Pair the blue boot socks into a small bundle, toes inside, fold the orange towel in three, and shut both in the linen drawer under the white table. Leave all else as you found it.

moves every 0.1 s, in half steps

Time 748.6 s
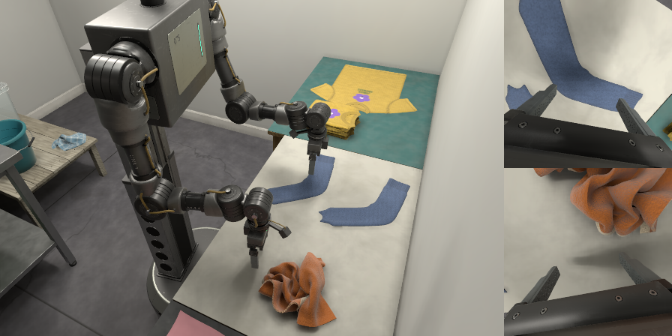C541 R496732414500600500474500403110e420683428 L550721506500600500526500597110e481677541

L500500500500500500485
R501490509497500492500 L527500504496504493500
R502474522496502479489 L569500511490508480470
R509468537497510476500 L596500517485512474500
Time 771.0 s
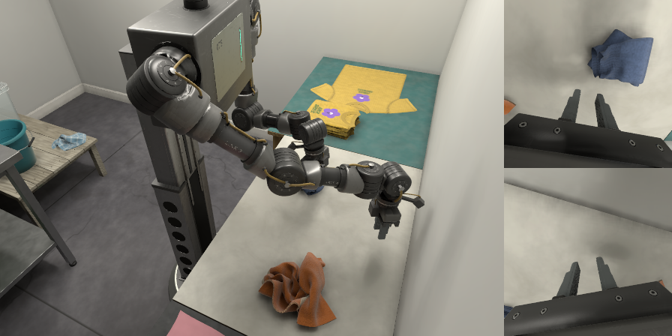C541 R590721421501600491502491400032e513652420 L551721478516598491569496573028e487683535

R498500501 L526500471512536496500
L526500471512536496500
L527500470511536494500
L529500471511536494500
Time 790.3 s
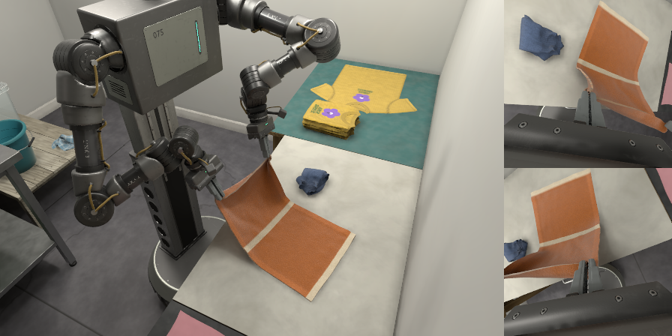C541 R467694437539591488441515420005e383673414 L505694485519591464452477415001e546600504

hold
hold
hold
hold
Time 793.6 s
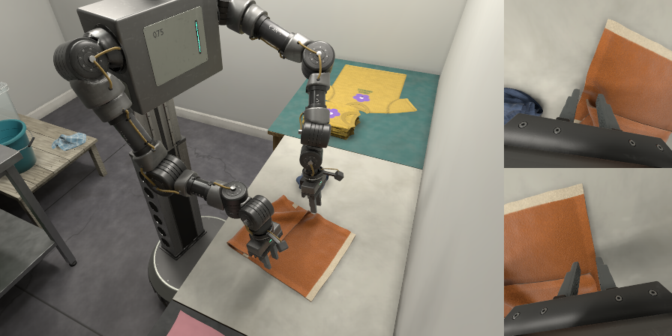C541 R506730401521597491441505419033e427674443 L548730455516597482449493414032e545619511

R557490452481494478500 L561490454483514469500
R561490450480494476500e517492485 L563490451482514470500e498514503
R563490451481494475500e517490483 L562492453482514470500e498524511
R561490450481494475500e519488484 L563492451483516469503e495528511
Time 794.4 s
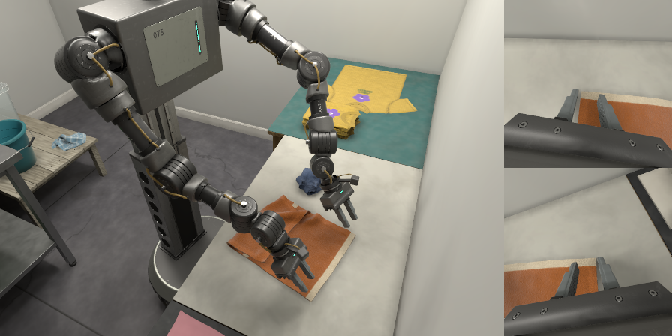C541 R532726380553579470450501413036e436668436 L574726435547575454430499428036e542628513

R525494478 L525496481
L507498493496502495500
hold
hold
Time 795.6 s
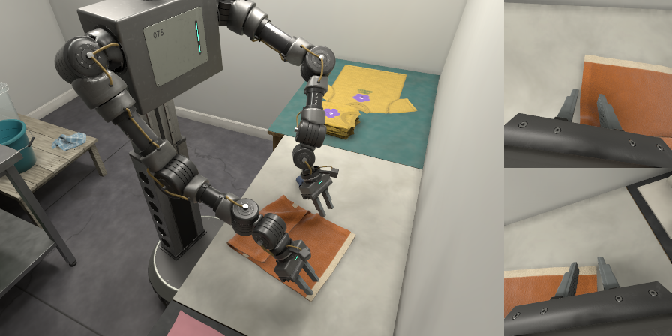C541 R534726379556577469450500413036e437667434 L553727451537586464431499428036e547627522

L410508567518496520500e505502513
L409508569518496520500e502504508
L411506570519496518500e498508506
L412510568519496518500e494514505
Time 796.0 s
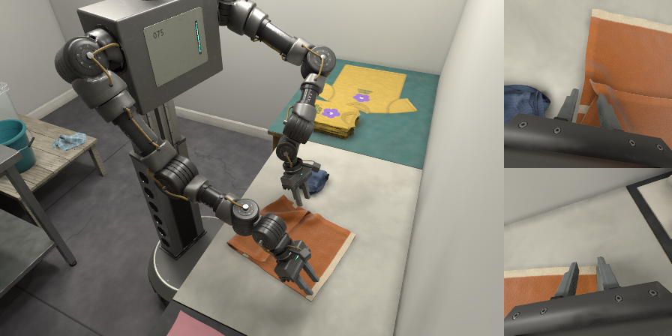C541 R534726379556577469450500413036e437667434 L534729465526593476433499426036e548628524

L420520559517498517500e491520503
L433532551514498515500e487526501
L458548532510498510500
L484554513
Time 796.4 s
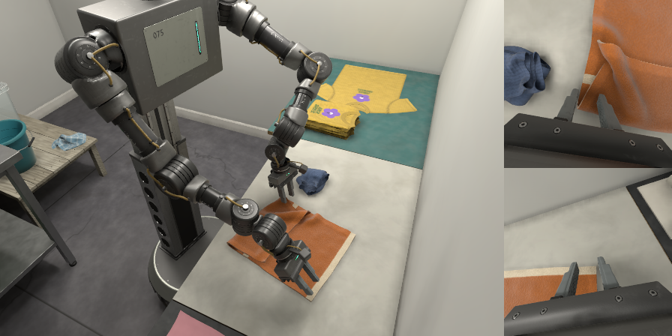C541 R534726379556577469450500413036e437667434 L523735473519597484434500425036e546633525

L496544502
L500526500499500502488
L498512499
L498510499500500500490
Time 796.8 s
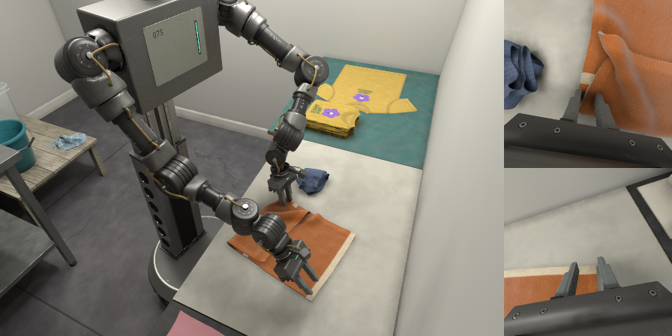C541 R533726379556577468450500413036e437667434 L522740473517597483434499425025e544637525

L500510500501500498490
L500510500501500498490
L498510499501500498490
L502510501503500499492
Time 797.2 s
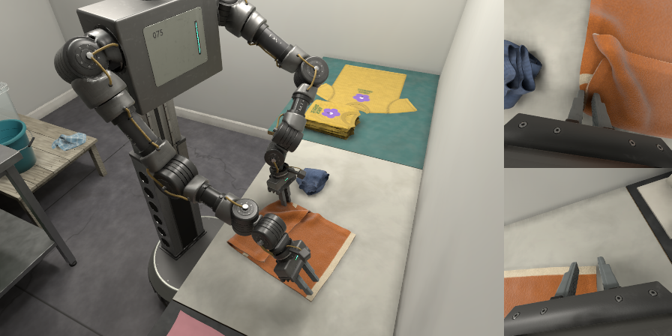C541 R533726379556577469450500413036e437667434 L522740472518597483434499425015e543637525

L502510501503500499492
L499508504501500498492
L493502514501498498494
L485496526503494499500
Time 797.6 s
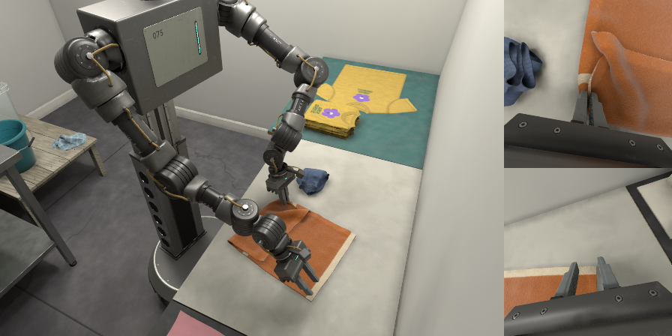C541 R534726378556577469450500413036e437667434 L521740473518597483434499424006e543637525

L477496530502486501500
L475500529500482500500
L482500519
L493500507501496498500
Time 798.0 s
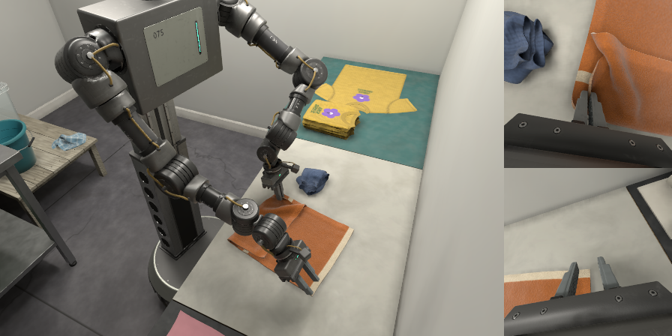C541 R534726379556577468450500413036e437667434 L517739478520597485442499419004e543639527

hold
hold
hold
L502492511
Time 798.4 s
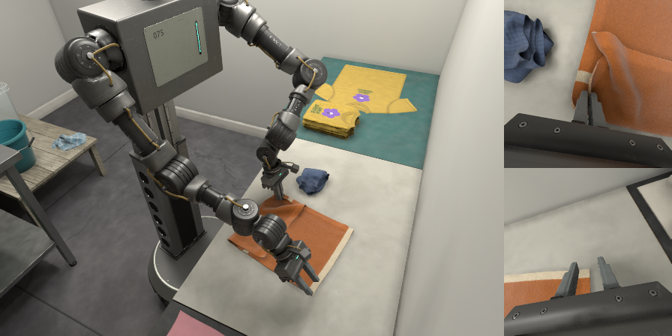C541 R534726379556577469450500413036e437667434 L516740478520597486442500418004e542640526

L505486521
L511492527
L513500526500498500524
L511504520
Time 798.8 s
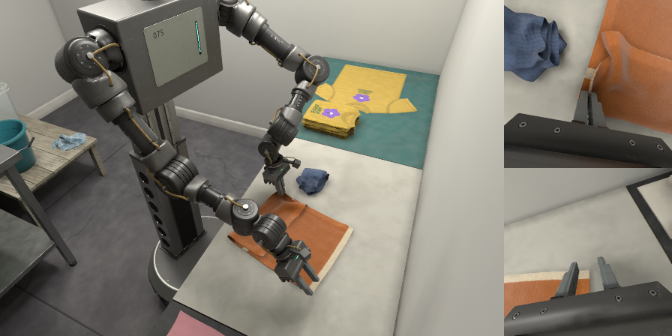C541 R534726379556577469450500413036e437667434 L519738483520597486443500418004e545638531

L508496510500500500500
L510460500
L524428490498502499507
L550438466496504495500e526448491
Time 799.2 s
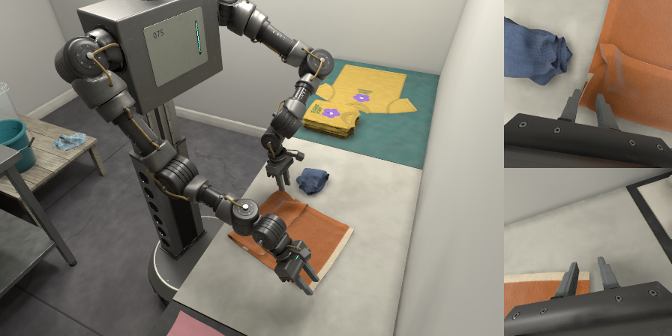C541 R534726379556577469450500413036e437667434 L522729483520597485442499419029e548634532

L573468443495506494500
L584490431494506491500
L588496429492506490503
L586498428492508490500
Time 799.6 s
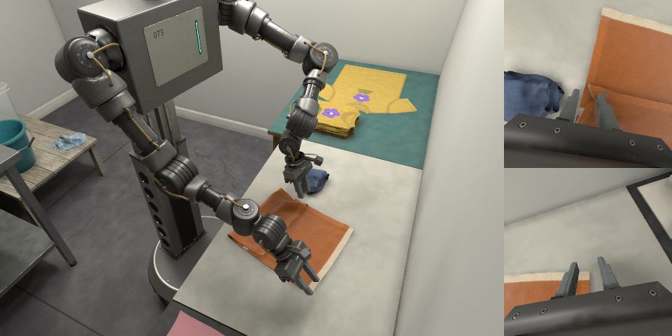C541 R534726378556577469450500413036e437667434 L540727469526594479438500421032e550628529

L588498429491508492500
L586498431491508492500
L585498430491508492500e491490464
L585498430492508490500e486494461
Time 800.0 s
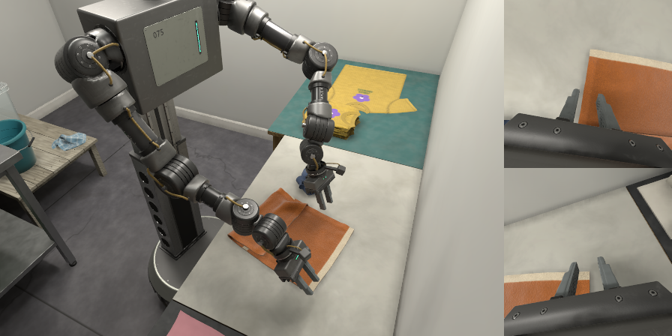C541 R534726379556577468450500413036e437667434 L558727454530592473434499425032e549625524

L586498428491506489504e480498455
L585498430491506489500
L580498434492506490500
L550498459495504494500
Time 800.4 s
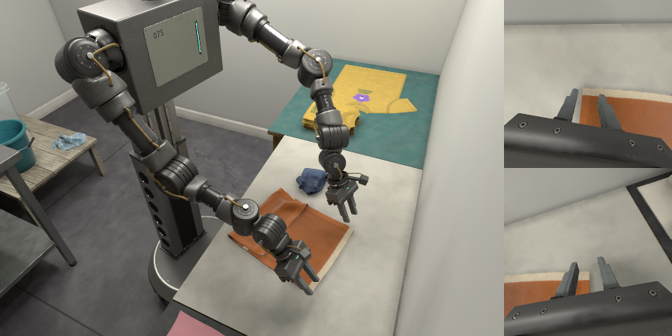C541 R534726378556577469450500413036e437667434 L575726440534588467430500428036e544626513

L517500485
hold
L499500502
hold
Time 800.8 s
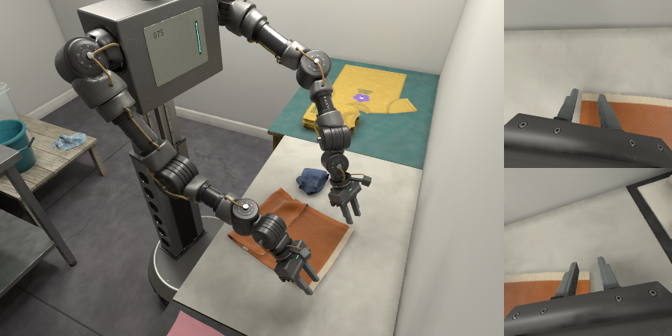C541 R534726379556577468450500413036e437667434 L576726439535587466430500428036e542627512

hold
hold
R504532519503498507500 L497532493
R508560537506496512500 L495562489498502499500
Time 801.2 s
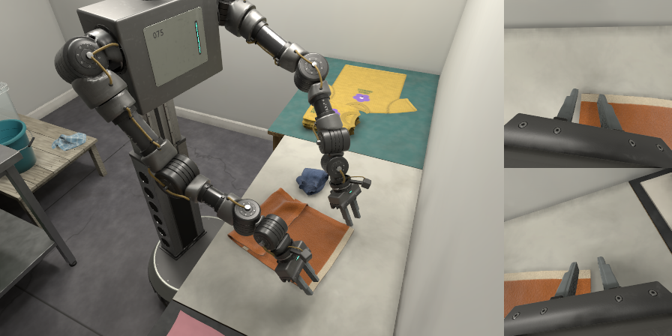C541 R534730381554579470451500413036e438666434 L575730438535587466430500429036e541628511

R508568530505496511500 L494570491
R505556511 L499558497
R499540504 L498540499
R498520503501500498488 L497520501501500498488
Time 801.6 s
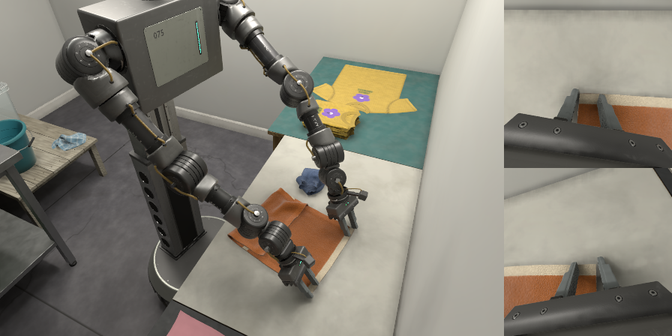C541 R535740384552581472452500412036e445661432 L575740438535587465430500429036e529639505

R499510504 L496510499
R501510506502500501477 L495510497500500500476
R503510507501500503500 L498510499
R501510503501500503490 L502510501503498499493
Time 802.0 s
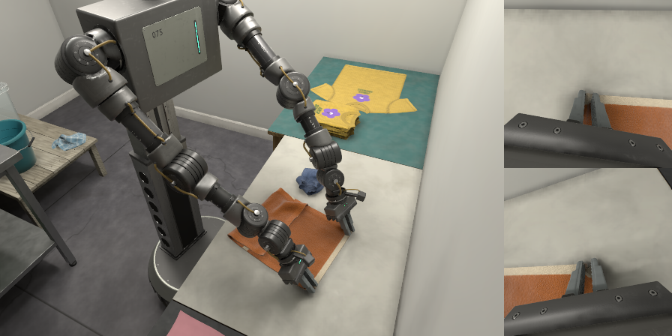C541 R536740386553580472453501412010e446660431 L574740436535586464429499429007e526640503

R502510501501500503493 L500510500503498499494
R500510500501502503495 L502510501
L502510501
hold
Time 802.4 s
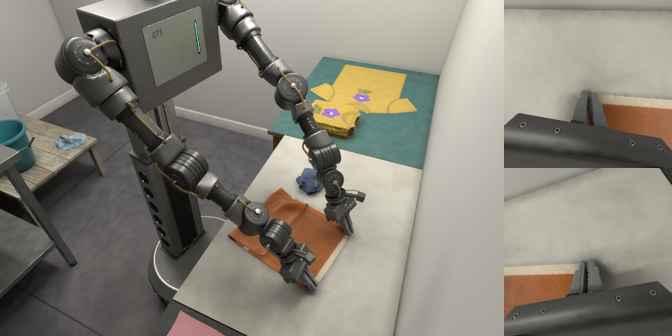C541 R537740386553580472452501412004e446660432 L573740436536586464430500429006e525641502

hold
R491492503499500502490 L493492510
R480474511 L486474517
R478458514499500502500 L485456521502502501500
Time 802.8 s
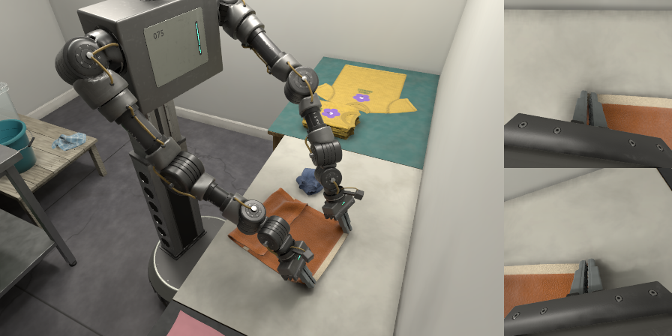C541 R535737388552581473453501412004e442665435 L571737437535587465430500429005e533637507

R474448516 L481448521
R460440526 L470438530499502497500
R443430541498498499500 L453428543496502495500
R429432553498496499500 L440428556493502493500
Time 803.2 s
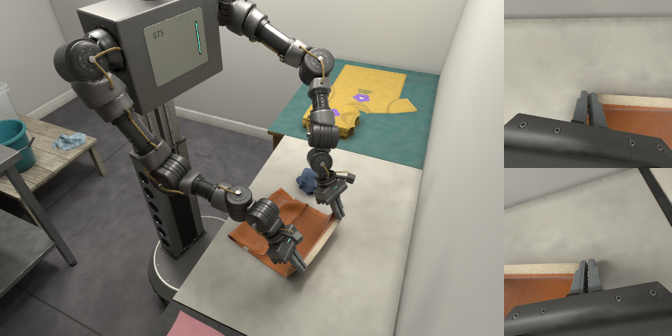C541 R526724395553580473454500411004e430673444 L563724443536585462428500430005e546627518

R420440564498496496500 L431438564490502490500
R415456568496498495500 L425456570489502488500e532482563
R411474570496498495500 L422472570487502486500e520496552
R409498569496498492500 L422494568487504486500e509510540
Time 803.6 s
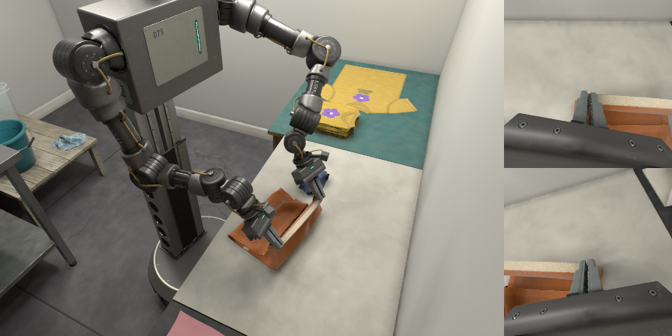C541 R509716409556578472456500410004e411681454 L548716457542578454427499432005e553623531

R410520567494496488500 L422518568489504488500e500524529
R417536564493496485500 L426536565488502489500e488540518
R422546560492498487500 L430548563490502490500e476550503
R428554555494498491500 L440554558493502493500e466560493
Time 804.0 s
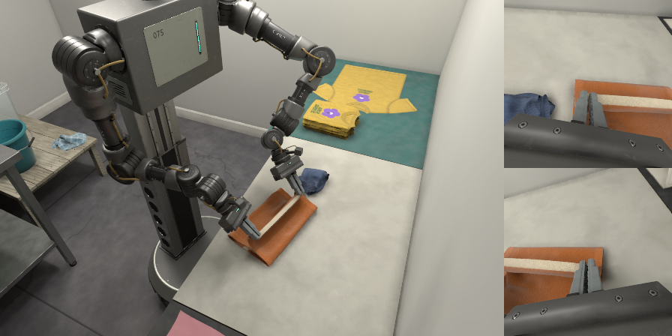C541 R493724422564571470458500409004e388683466 L532724469546571447425499434005e551631535

R438558547497498493500 L449558550496502495500e458566493
R457546531 L466546535e468552497
R478522514 L486522517499500497500e484526499
hold
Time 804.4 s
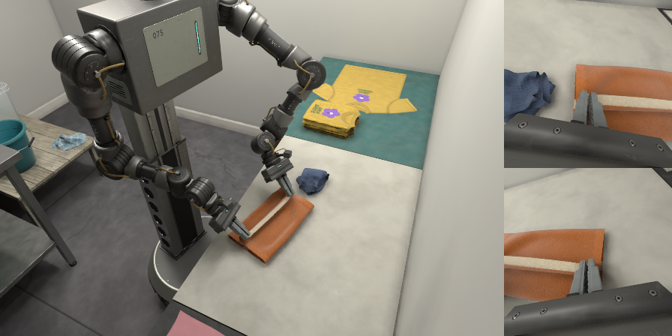C541 R486732428566569470458501409004e378682471 L526732474547570446425500434005e545640534

hold
hold
R494498498 L501498506
R484502506 L491502513e494510505
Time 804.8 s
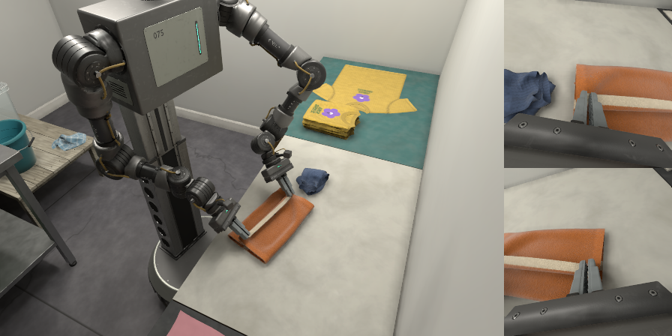C541 R486732428566569470458501409004e378682471 L526732475547570446425500434005e544640533

R471506517 L482506519e487520508
R464508521 L476510525e482528512
R464508521499500502526 L476508525501498498524e481530516
R474506513 L483506517e486524517
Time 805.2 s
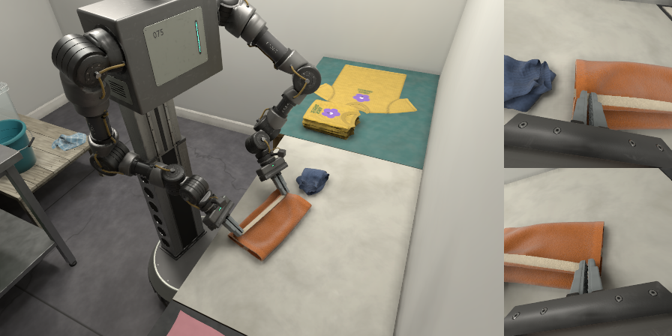C541 R480733432566569471459500409004e373680474 L522733478547570446425500434005e541646536

R482498505499498502500 L495500514502500501525e499512523
R480470498502492511500 L507474525512506508500e532482570
R471446497505484521500 L517448536519512515521e553458624
R477450501499480519500 L526448533517508517500e543458632
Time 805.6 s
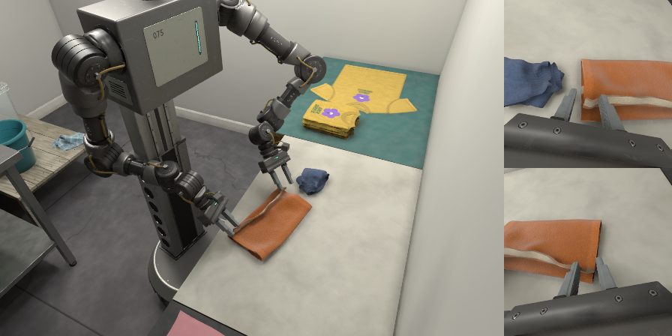C541 R475727432561576476466498406030e369679472 L523727484540577450422500438041e546643550

R488474506489482512500 L530470523516500516500e518480605
R497488508484482509500 L535482517517494514510e503492573
R499492509484482506500 L540488516517490514500
R501492513483482508500 L546490517519490515500e507488507
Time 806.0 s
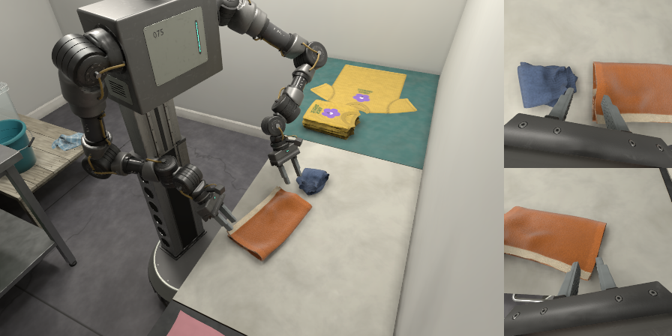C541 R474724434560577476479486403030e367679470 L531724487534586461425500434051e548640566

R499494516483482508500 L548492518521490515510e515480481
R502492521480478508500 L554490520523490516500
R503492524476474510500 L560488522526488518500
R505494525475472512500 L545490519521490515500
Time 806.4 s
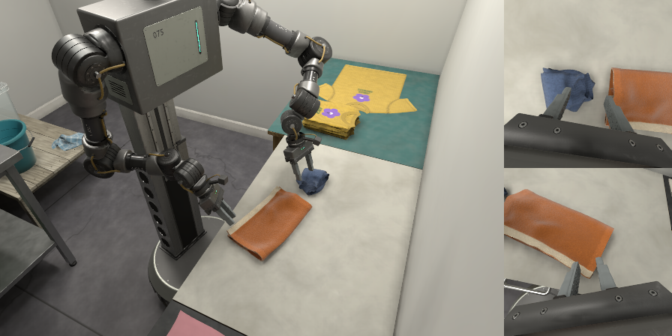C541 R474722439559577474497470405030e368679471 L542721491526594478430502428061e551635561

R507496525475472512500 L520494509512494508500
R509498523473474511500
R508498520473472511500 L500500500
R509498518473472511500
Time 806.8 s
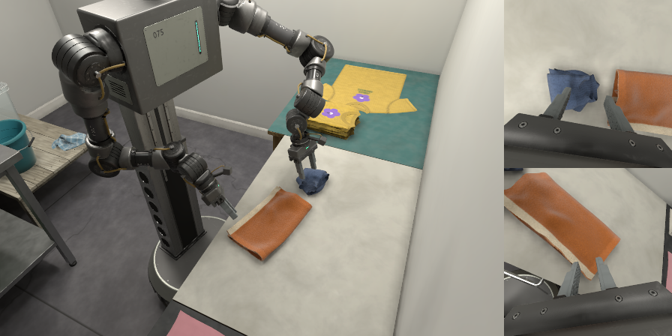C541 R476722443558576471518454413030e371680472 L543721492524595481431502427061e552634559

R511500515474472509500
R514502515474472509500
R514502512473472511500
R515502513473472508500
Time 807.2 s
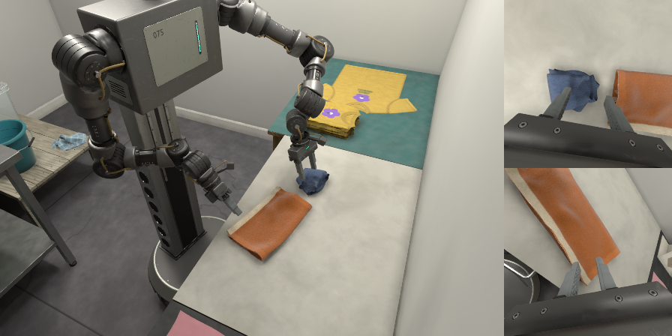C541 R479722446559574469538440429030e373680471 L543721492524595481431503427061e552634559

R516504516473472508500
R515504513474472509500
R517504514473472511503
R518504512474472509500
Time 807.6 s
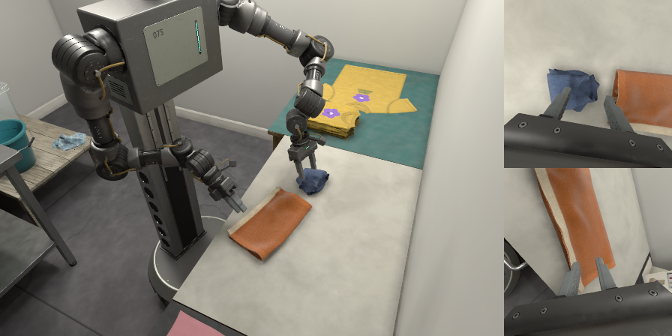C541 R482723449561572466555432452031e376681469 L543721492524595481431503427061e552634559

R517504514474472509500
R510502510481482506500
R504500505491492503500
hold
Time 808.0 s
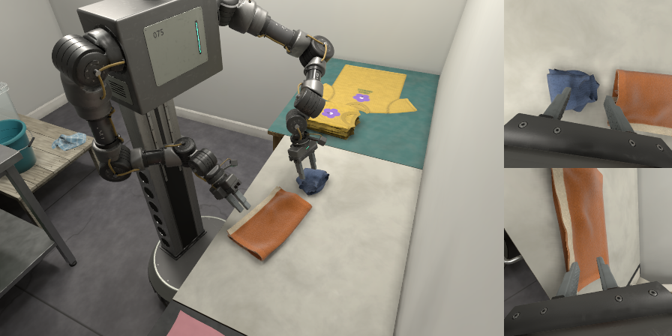C541 R484724451562571465562429466033e378682468 L543721492524595481431503427061e552634559

hold
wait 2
L503512495512500504500
L507522493524498507500
L510524490532498507500
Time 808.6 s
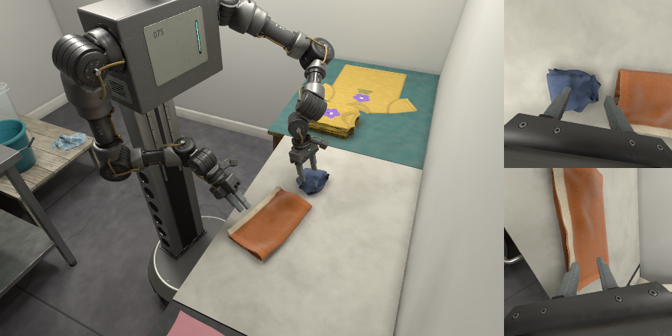C541 R484724451562571465562429466033e378682468 L544723491522597488431507427061e552634553

L508526491530498506500
L507530490525498505500
L505538496518498505500
L504548498511498502500
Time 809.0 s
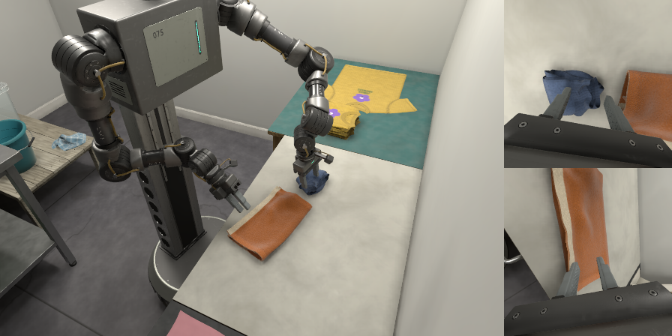C541 R484724451562571466562429466033e378682468 L546730489517598507432517429061e548636538

L503556499
L500548500
L500534500500500500485
L502518501
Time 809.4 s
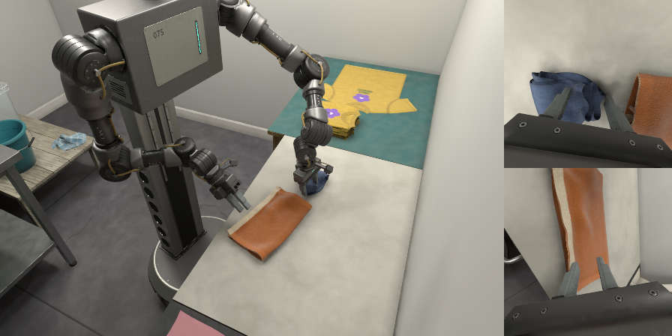C541 R484724451562571466562429466033e378682468 L546740490517598509432518429061e545640535

L503508502498500499490
L502504504498500499490
L502506504499500502490
L504508505499500502490
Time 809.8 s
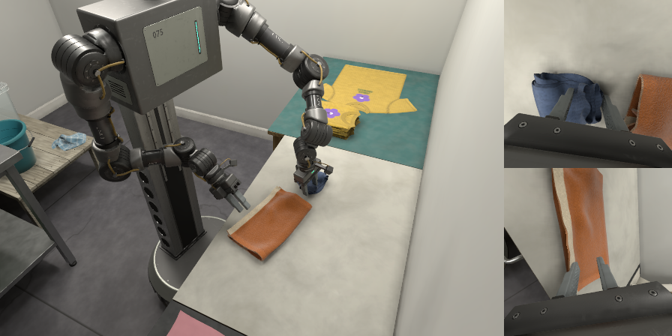C541 R484724451562571466562429466033e378682468 L546740490517598508432518429047e545641536

L505508506500500500490
L502508504499500502490
L502510504499500502490
L504510505499500502490
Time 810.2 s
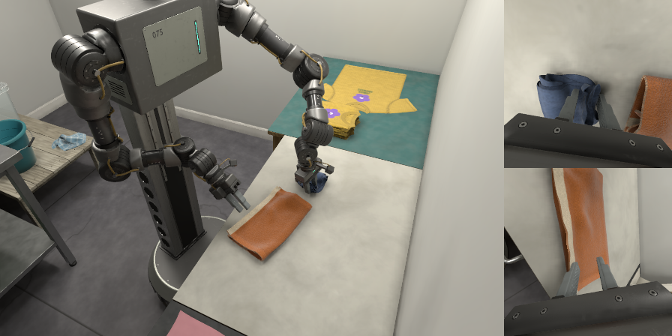C541 R484724451562571466562429466033e378682468 L548740491518598509433519429030e545640536

L499506502496500502490
L503484507488492504490
L505462513478484504490
L508442517472480505490
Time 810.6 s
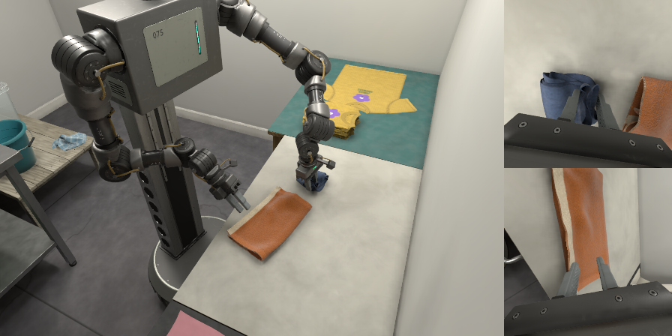C541 R484724451562571466562429466033e378682468 L548737492516599503436513424030e548639543

L508436517472478505500
L508436513474476502500
L508440510477476494490
L509444508480476491490
